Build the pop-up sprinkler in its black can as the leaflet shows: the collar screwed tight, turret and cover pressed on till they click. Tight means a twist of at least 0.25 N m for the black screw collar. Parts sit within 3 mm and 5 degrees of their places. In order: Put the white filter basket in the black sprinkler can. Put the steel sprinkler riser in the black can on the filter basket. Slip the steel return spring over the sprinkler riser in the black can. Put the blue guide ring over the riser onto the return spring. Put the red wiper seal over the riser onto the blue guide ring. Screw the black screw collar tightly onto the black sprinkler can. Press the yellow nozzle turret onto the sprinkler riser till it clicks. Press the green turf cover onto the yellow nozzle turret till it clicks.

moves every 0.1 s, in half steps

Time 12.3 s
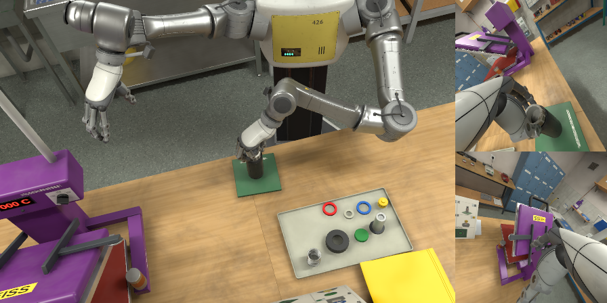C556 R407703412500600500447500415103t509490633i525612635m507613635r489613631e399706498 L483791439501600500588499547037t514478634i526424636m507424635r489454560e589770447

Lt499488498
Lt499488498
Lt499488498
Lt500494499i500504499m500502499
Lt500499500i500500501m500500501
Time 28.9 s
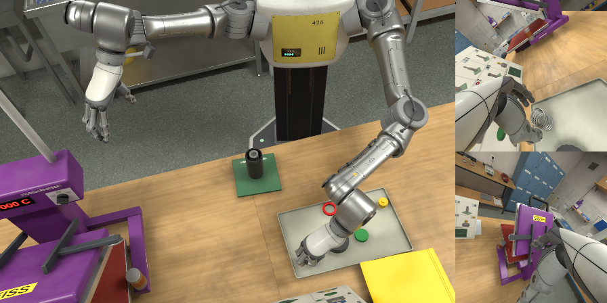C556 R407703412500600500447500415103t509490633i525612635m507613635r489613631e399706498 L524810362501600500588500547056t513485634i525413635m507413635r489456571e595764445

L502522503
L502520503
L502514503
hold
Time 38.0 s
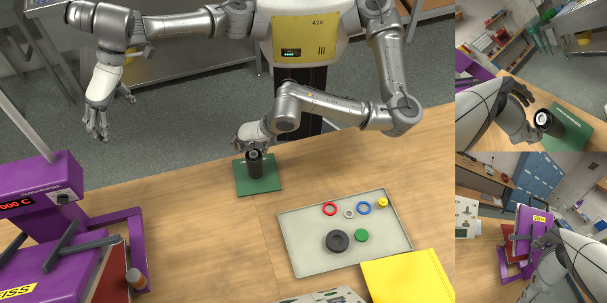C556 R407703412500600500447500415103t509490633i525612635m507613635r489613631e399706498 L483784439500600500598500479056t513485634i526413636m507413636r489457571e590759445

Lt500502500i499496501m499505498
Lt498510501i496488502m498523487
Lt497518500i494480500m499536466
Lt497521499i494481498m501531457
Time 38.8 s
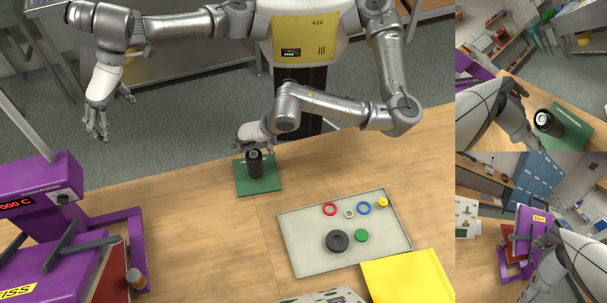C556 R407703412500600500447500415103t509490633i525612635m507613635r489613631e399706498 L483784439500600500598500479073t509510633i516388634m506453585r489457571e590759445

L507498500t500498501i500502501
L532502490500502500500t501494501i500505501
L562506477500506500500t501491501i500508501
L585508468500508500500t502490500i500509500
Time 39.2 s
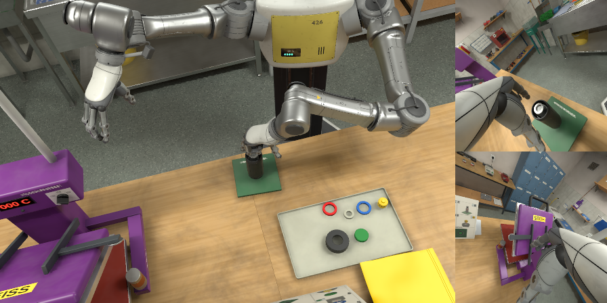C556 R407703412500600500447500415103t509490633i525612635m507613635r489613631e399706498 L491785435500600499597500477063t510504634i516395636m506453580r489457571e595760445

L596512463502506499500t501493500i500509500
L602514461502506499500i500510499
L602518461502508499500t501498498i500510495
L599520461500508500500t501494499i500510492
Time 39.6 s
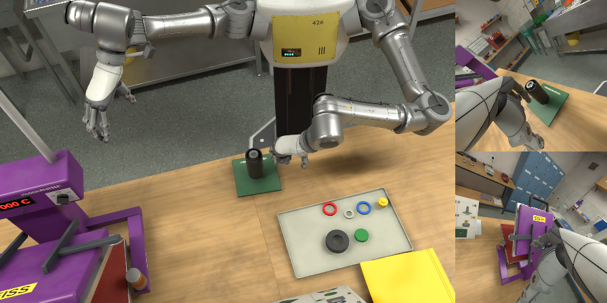C556 R407703412500600500447500415103t509490633i525612635m507613635r489613631e399706498 L512788427500600500596500472049t511496634i516410632m506453580r489457571e611764448

L598524462500508500500t502491496i500504495
L598528462502508499500t502492495i500503496
L598534462501508497500t501495495
L596536463501508497500t501496495
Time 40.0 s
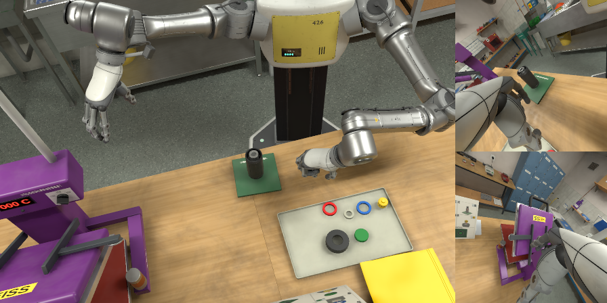C556 R407703412500600500447500415103t509490633i525612635m507613635r489613631e399706498 L533795418500600500594500466037t513487628i517414627m506453580r489457571e624767452

L594540464502508499500t500498500i500503499
L592542464500508500500t500494500i500507499m500500498r500500498
L593542463499508498500t500499499i499500500m501500500r501500500
L593544465499508498500i500497501m500500501r500500501
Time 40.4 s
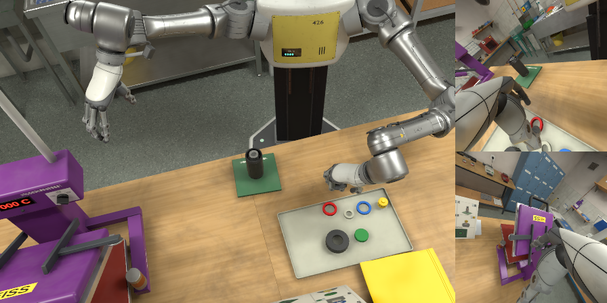C556 R407703412500600500447500415103t509490633i525612635m507613635r489613631e399706498 L552804410499600500592501461031t514483627i516417626m507453580r490457570e633770457

L588548466501508497500t500502498m500500501e523504516
L576556470499508498500
L562562477499506498500
L538558488500506500500
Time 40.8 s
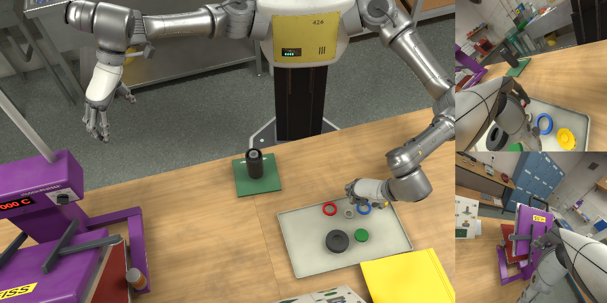C556 R407703412500600500447500415103t509490633i525612635m507613635r489613631e399706498 L567816404500600500590501456035t514485625i516415627m507453580r489457572e637773460

L517544496
L504522502499502498500
L501506502
hold
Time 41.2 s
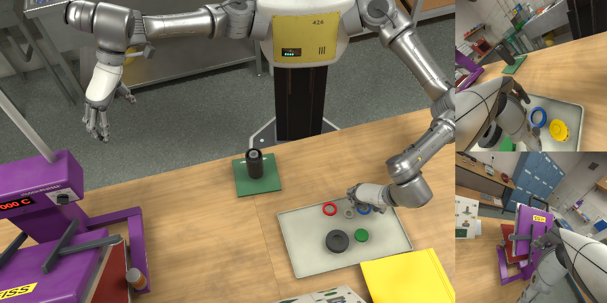C556 R407703412500600500447500415103t509490633i525612635m507613635r489613631e399706498 L568821403500600500589500454035t514485625i516415627m507453580r489457572e637776461

hold
L501508504
L501518504
L501522504
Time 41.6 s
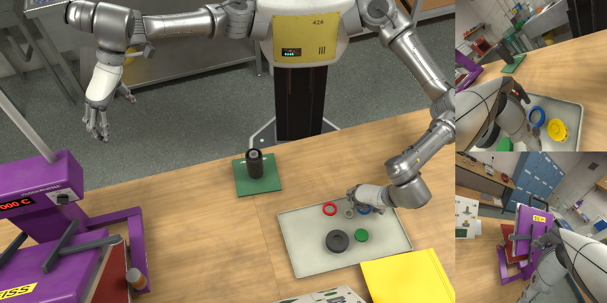C556 R407703412500600500447500415103t509490633i525612635m507613635r489613631e399706498 L568823404500600500589500455035t514485625i517415627m507453580r489457572e637777461

L499520503
L501516502
L501512502
hold
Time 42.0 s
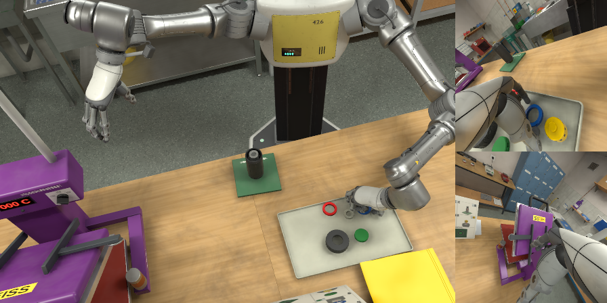C556 R407702412500600500447500415103t509490633i525612635m507613635r489613631e399706498 L567826404500600500589500455035t514485625i517415626m507453580r489457572e636778461

hold
Lt500499500
Li499499500
Lt501497498i500502498
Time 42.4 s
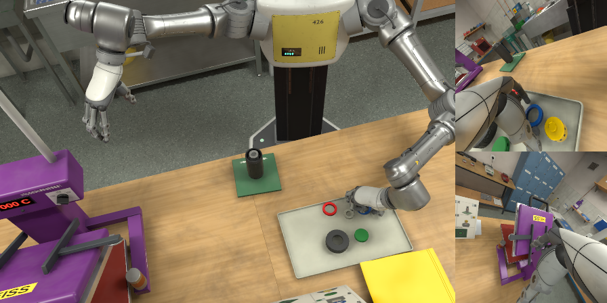C556 R407703412500600500447500415103t509490633i525612635m507613635r489613631e399706498 L567826404500600500589500455035t514484625i516414626m507453580r489457572e636778461

Lt501495497i500505497
Lt501495498i500506498
Li500505499
Li500505500
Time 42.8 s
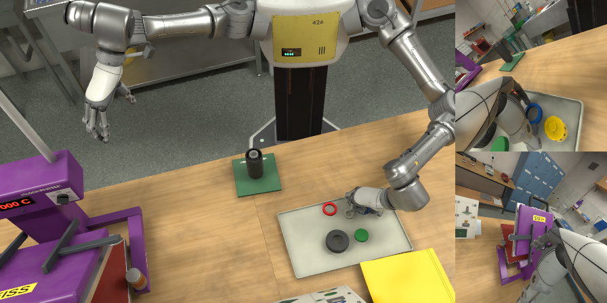C556 R407703412500600500447500415103t509490633i525612635m507613635r489613631e399706498 L567827403500600500589500455027t515480622i517420623m507453580r489457572e636779461

Lt500499500
Lt500497500i500504500
Lt500500501i500501500
Lt500497500i501504499m500500497r500500497
Lt500497500
Lt500495499i501505499m500500496r500500497
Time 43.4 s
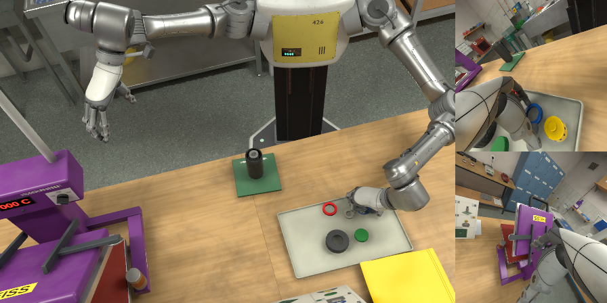C556 R407703412500600500447500415103t509490633i525612635m507613635r489613631e399706498 L567827403500600500589500455025t515479622i517423623m507453578r489456570e636779461

Lt500495499m500500497r500500497
L502498503t500495499i500505499m500500497r500500497
L502490503t500495499m500500497r500500497
L501476504m500500497r500499497
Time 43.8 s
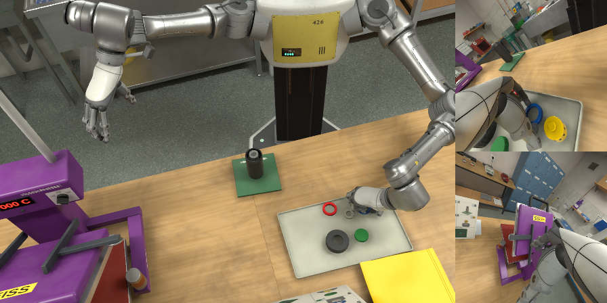C556 R407703412500600500447500415103t509490633i525612635m507613635r489613631e399706498 L567827404500600500589500455025t515479622i517423623m507453574r489456566e636778461

L490452507500498500500
L477432513m500500497r500499498
L453426523500496500500
L429432532500496500500m500499498r500499498
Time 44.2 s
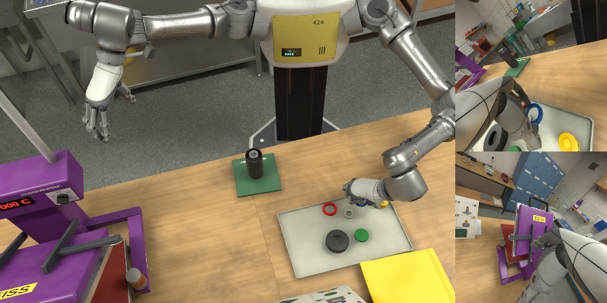C556 R407703412500600500447500415103t509490633i525612635m507613635r489613631e399706498 L562814406500600500590500456025t515479622i517423623m507453570r489455563e636774460

L414444537500496500500e471480479
L409450541501494502500
L406454543501494502500
L409454543501494502500
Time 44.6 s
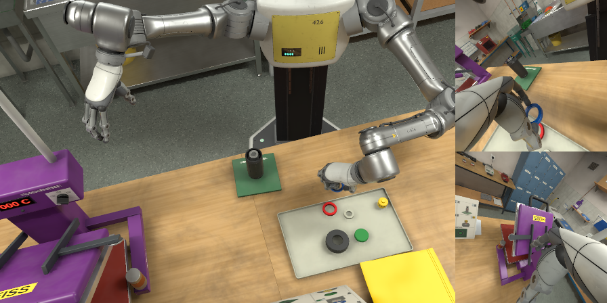C556 R407703412500600500447500415103t509490633i525612635m507613635r489613631e399706498 L543803414501600500592499460025t515479622i517423623m507452569r489454562e630770455

L406456543
L406458543499496503500
L404460544498494501500
L404464544500494500500
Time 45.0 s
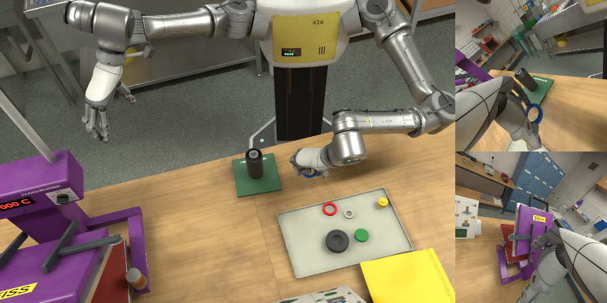C556 R407703412500600500447500415103t509490633i525612635m507613635r489613631e399706498 L522795423501600500593499463025t515479622i517423623m507452569r489454562e618767450

L402470545501496502500
L402474545499496503500
L401476544499494503500e425482483
L401480544499494503500
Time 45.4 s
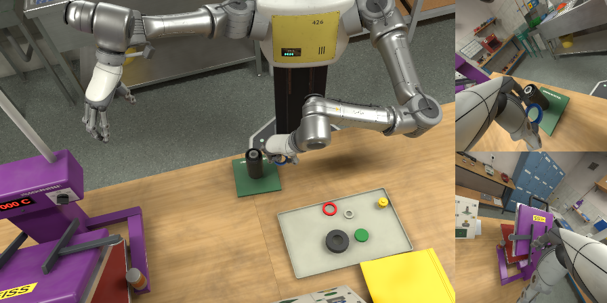C556 R407703412500600500447500415103t509490633i525612635m507613635r489613631e399706498 L501789432501600501594499466025t515479622i517423623m507452569r489454562e603764446

L409486543498494501500
L420494538498494501500
L446508527
L473520514499498503500
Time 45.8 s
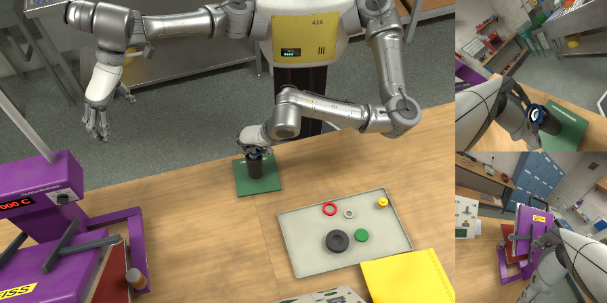C556 R406703412500600500447500415103t509490633i525612635m507613635r489613631e399706498 L484788439501600500595499470025t515479622i517423623m507452569r489454562e589762445

L493516505
hold
hold
hold
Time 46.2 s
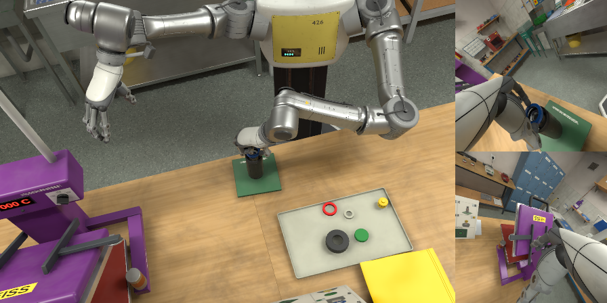C556 R407703412500600500447500415103t509490633i525612635m507613635r489613631e399706498 L483790439500600500595500470025t515479622i517423623m507452569r489454562e588764445

L503504501
L503508501
L503510501
L503508501
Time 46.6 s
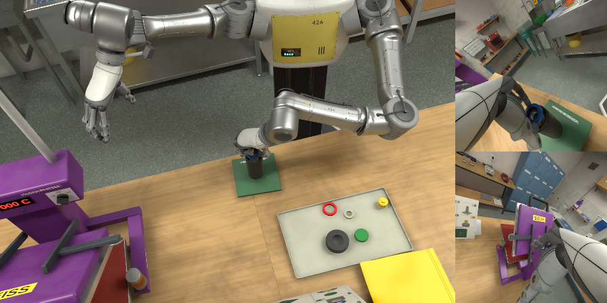C556 R407703412500600500447500415103t509490633i525612635m507613635r489613631e399706498 L482792439500600500595500470025t515479622i517423623m507452569r489454562e589765445

L504506502
L502506503
L502506503
L501506502
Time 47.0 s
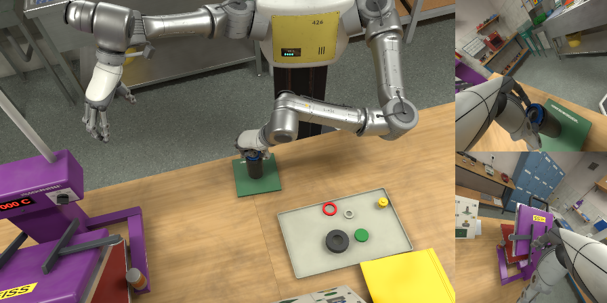C556 R407703412500600500447500415103t509490633i525612635m507613635r489613631e399706498 L483794439500600500595500470025t515479622i517423623m507452569r489454562e589766446

hold
hold
Lt500496500i500503500
Lt500502500i500497500m500500502r500500502
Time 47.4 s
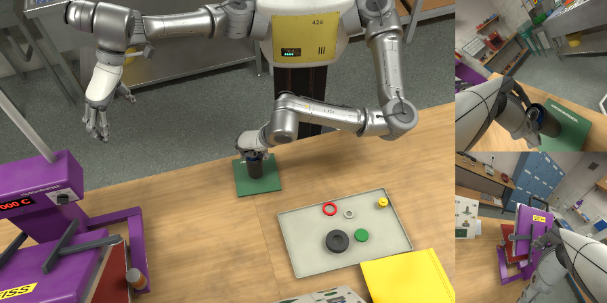C556 R407703412500600500447500415103t509490633i525612635m507613635r489613631e399706498 L482794439500600500595500470019t516475621i518427622m507452569r489454562e589766446

Lt499505501i499494501m500501504r500501504
Li499494501r500501503
Lt499504501i499495501
Li499496501
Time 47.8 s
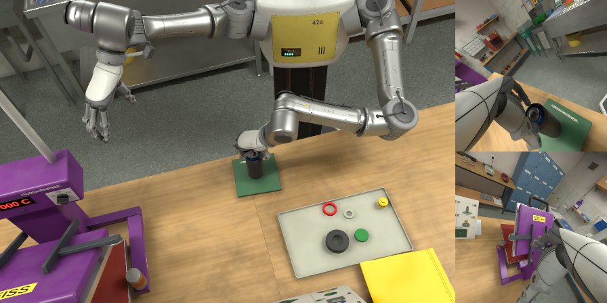C556 R407703412500600500447500415103t509490633i525612635m507613635r489613631e399706498 L482794439500600500595500470024t515478622i517423623m507453573r489455565e589766446

Lt499506502i500495501
L504500502t498508505i499495503m500500502r500501502
Lt498509505m500500504r500501504
Lt498510504i500498502m500500505r500501505
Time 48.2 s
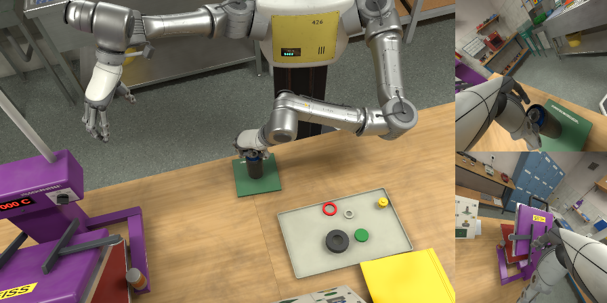C556 R407703412500600500447500415103t509490633i525612635m507613635r489613631e399706498 L482793439500600500595500470029t515479625i516415626m507453575r489456567e588766446

Lt498511502m500500504
Lt498511501i500499500r500500502
Lt498513500r500500501
Lt498515500m500500501
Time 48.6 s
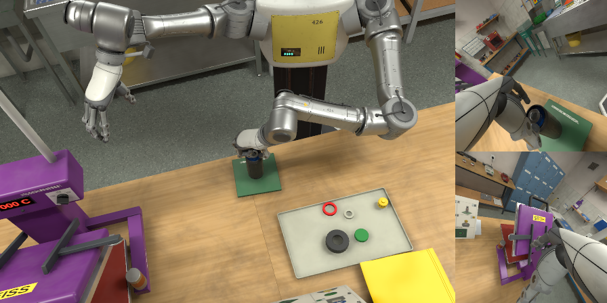C556 R407703412500600500447500415103t509490633i525612635m507613635r489613631e399706497 L482793439500600500595500470030t514480625i516414626m507453579r489457571e588765446

L507502500t497516500
L507484500t499505500
L512462496500498500500t501493500
L536456482500492500500t501491500
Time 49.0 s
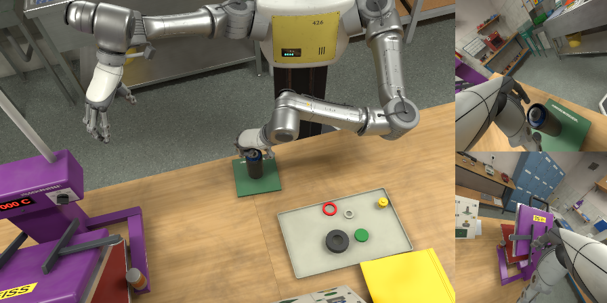C556 R407703411500600500447500415103t509490633i525612635m507613635r489613631e399706497 L484791438500600500596500471041t513491625i516414626m507453580r489457571e589764445

L562462467500486500500t501493500
L583484455500482500500
L590508450500480500500
L589528449500478500500
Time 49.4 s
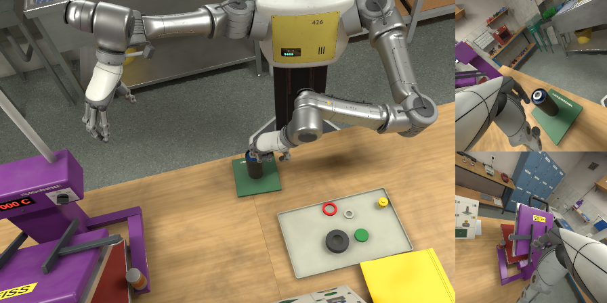C556 R407703412500600500447500415103t509490633i525612635m507613635r489613631e399706498 L499787429500600500599500483034t514484625i516414626m507453580r489457571e603763446

L585536451500476500500
L582544453500476500500
L580548454500478500500
L580554454499478498500
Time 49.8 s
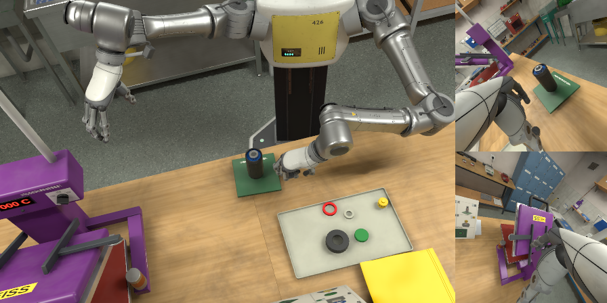C556 R407703412500600500447500415103t509490633i525612635m507613635r489613631e399706498 L514795420499600500600501498034t514484625i516414626m507453580r489457571e618769451

L579554456499478498500
L580556457500478500500
L577556457500476500500
L570560461499476498500
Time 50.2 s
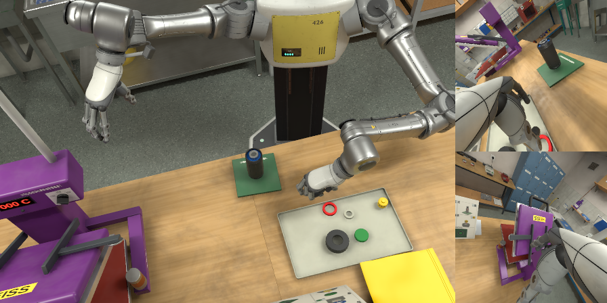C556 R407703412500600500447500415103t509490633i525612635m507613635r489613631e399706498 L533808409500600501599500517034t514484625i516414626m507453580r489457571e630776457

L559560469499478498500
L540554480497482499500
L519540492498486501500
L506522498
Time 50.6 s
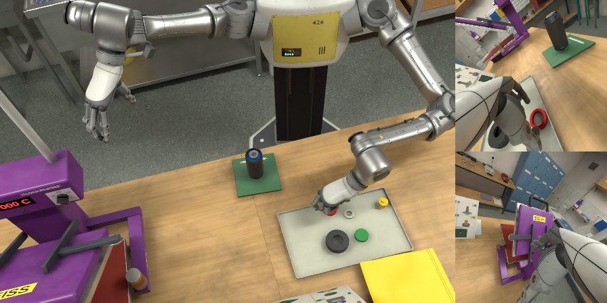C556 R407703412500600500447500415103t509490633i525612635m507613635r489613631e399706498 L541820404500600500595500530034t514484625i516414626m507453580r489457571e635782462

hold
hold
hold
L502508503
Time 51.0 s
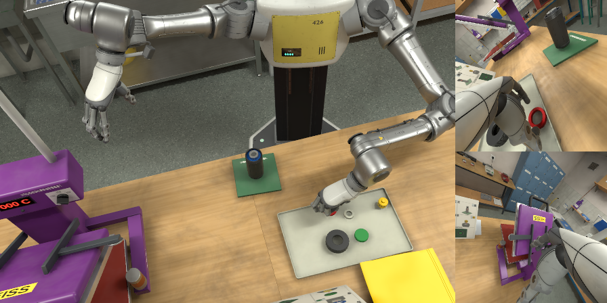C556 R407703412500600500447500415103t509490633i525612635m507613635r489613631e399706498 L541821404500600500595500531034t514484625i516414626m507453580r489457571e635782462

L502518503
L501522502
L501520502
L502516503
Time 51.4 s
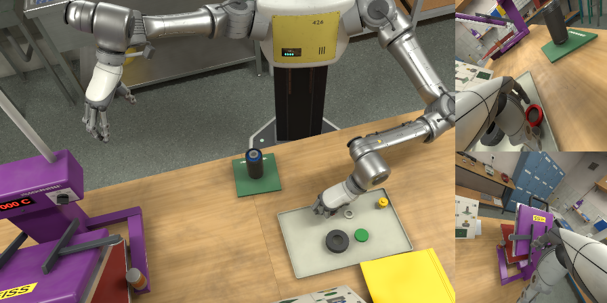C556 R407703412500600500447500415103t509490633i525612635m507613635r489613631e399706498 L541826404500600500595500531034t514484625i516414626m507453580r489457571e634784463

L502512503
hold
hold
hold
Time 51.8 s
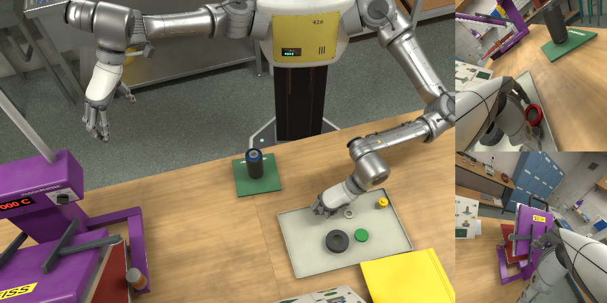C556 R407703412500600500447500415103t509490633i525612635m507613635r489613631e399706498 L541826404500600500595500531034t514484625i516414626m507453580r489457571e634785463

Lt500499499i500503498
Lt501496497i501506497
hold
Lt501495499i501504500
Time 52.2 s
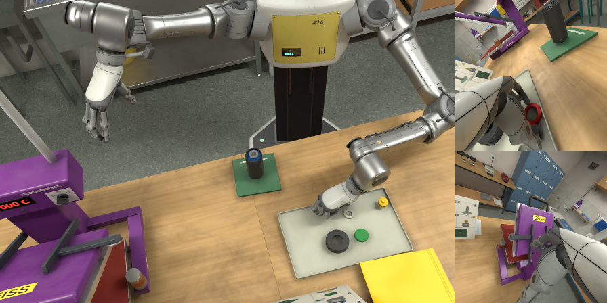C556 R407703412500600500447500415103t509490633i525612635m507613635r489613631e399706498 L541827404500600500595500531029t514481622i517420623m507453580r489457571e634785463

Li500504500
Li500504500
Lt500501501i500501500
Lt500497500i501503499m500500498r500500499
Lt500496500i501504499m500500496r500500497
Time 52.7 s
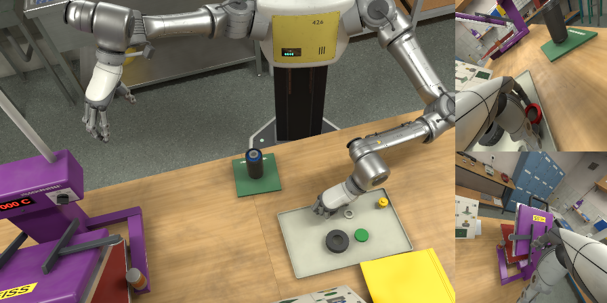C556 R407703412500600500447500415103t509490633i525612635m507613635r489613631e399706498 L541827404500600500595500531027t515480622i517421623m507453580r489457571e634785463

Lt500495499i500505499
L501498502t500495499i500505499m500500497r500500497
L499490503t500495499m500500497r500500497
L498476504t500495499m500500497r500500497
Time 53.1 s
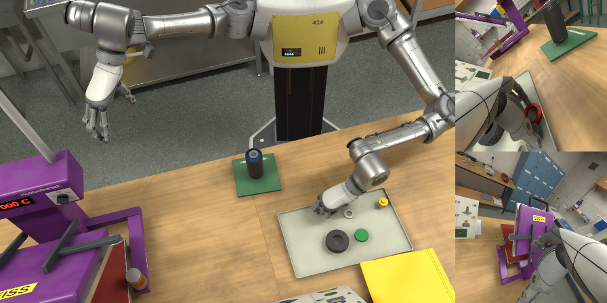C556 R407703412500600500447500415103t509490633i525612635m507613635r489613631e399706498 L541826404500600500595500531026t515479622i517422623m507453575r489457567e634785463

L486456512500498500500t500495499m500500497r500499497
L470440523500496500500t500495499m500500497r500499497
L447432536500494500500
L431432545500494500500m500499498r500499498
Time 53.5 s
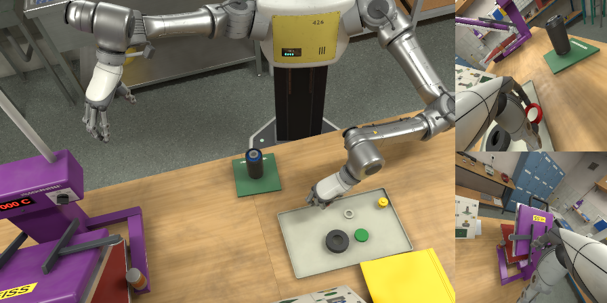C556 R407703412500600500447500415103t509490633i525612635m507613635r489613631e399706498 L534815408500600500594500533026t515479622i517422623m507453571r489456563e632781460

L422434549500494500500
L419438551500494500500
L420438553500494500500
L423438553500494500500e437470468
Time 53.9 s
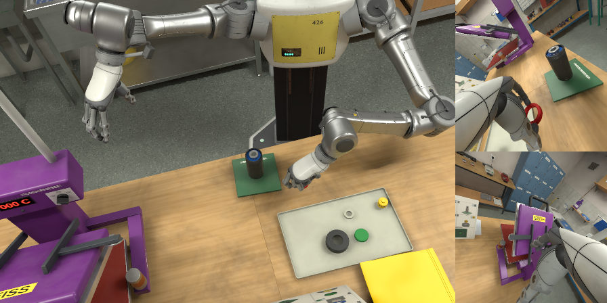C556 R407703412500600500447500415103t509490633i525612635m507613635r489613631e399706498 L517802418500600500593500538026t515479622i517422623m507452570r489455562e621777454

L421438552500494500500
L420442553500494500500
L416450555500494500500
L415462556498494501500
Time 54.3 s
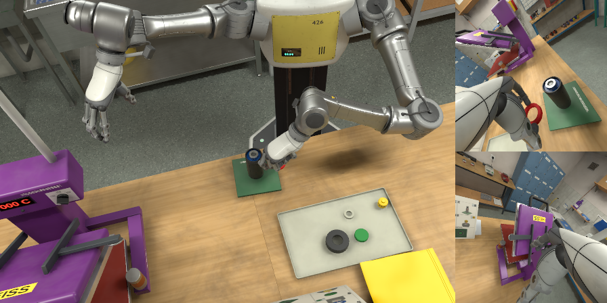C556 R407703412500600500447500415103t509490633i525612635m507613635r489613631e399706498 L500790429501600500591499542026t515479622i517422623m507452570r489455562e605770448

L416476555499494503500
L423490550499494503500
L449508535500496500500
L475518520500496500500
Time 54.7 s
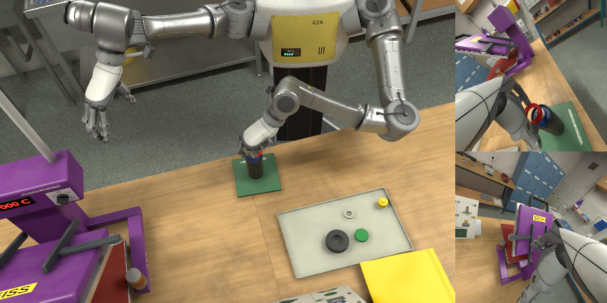C556 R407703412500600500447500415103t509490633i525612635m507613635r489613631e399706498 L484788439500600500589500546026t515479622i517422623m507452570r489455562e590769446

L494516509
L501506504
hold
hold
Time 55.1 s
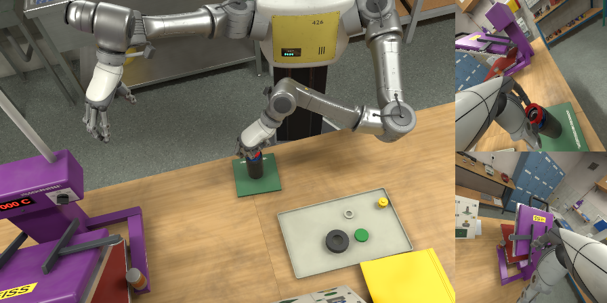C556 R407703412500600500447500415103t509490633i525612635m507613635r489613631e399706498 L483791439500600500588500547026t515479622i517422623m507452570r489455562e589771447

L503502501
L503506498
L504508499
L504508502
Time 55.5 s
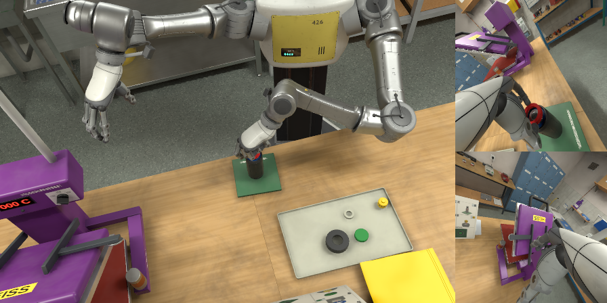C556 R407703412500600500447500415103t509490633i525612635m507613635r489613631e399706498 L483792439500600500588500547026t515479622i517422623m507452570r489455562e589771447

L504508502
L501506502
L501506502
L502506503
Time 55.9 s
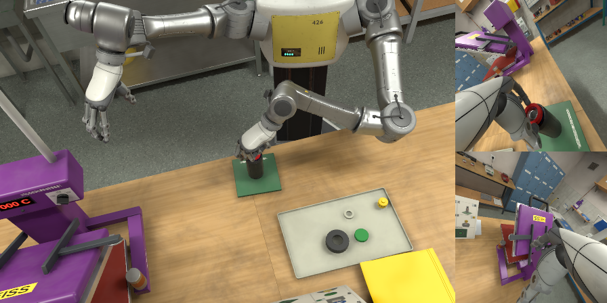C556 R407703412500600500447500415103t509490633i525612635m507613635r489613631e399706498 L483794439500600500588500547026t515479622i517422623m507452570r489455562e589773447

hold
hold
Lt500497500
Lt500499500i500501500
Lt500501500i500499500
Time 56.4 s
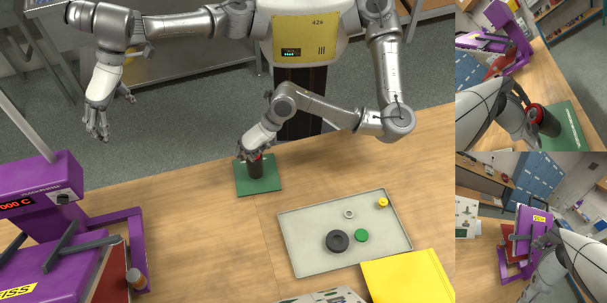C556 R407703412500600500447500415103t509490633i525612635m507613635r489613631e399706498 L483794439500600500588500547026t515479622i517422623m507452570r489455562e589773447

hold
Lt500501500i500499500
Lt500501501i500499500
Lt499503503i499497500
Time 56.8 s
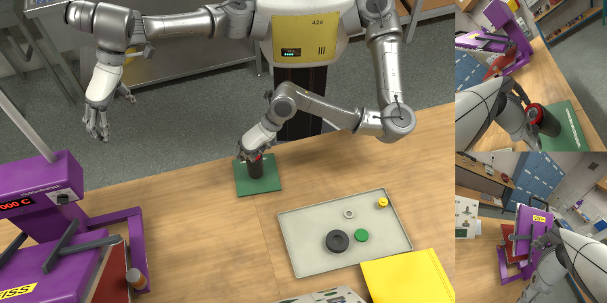C556 R407703412500600500447500415103t509490633i525612635m507613635r489613631e399706498 L483794439500600500588500547029t515481622i517420623m507452570r489455562e589773447

Lt499504504i499495503m500501503r500501503
Lt500502502i500495503m500501506r500501506
Li500497502m500500507r500501506
Lm500500506r500501505
